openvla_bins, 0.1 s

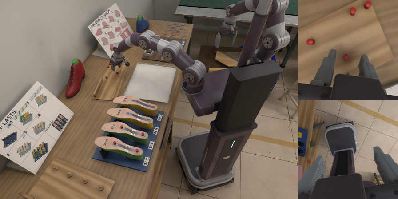R 491 -363 1410, 5 66 75, 97 -21 13, 94. L -244 -237 1600, -22 43 88, 71 -54 44, 46. Base. Camera 1946, -4 -66 -75

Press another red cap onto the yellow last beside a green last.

128 128 128 128 128 128 255 128 131 130 128 128 128 73 128 128 128
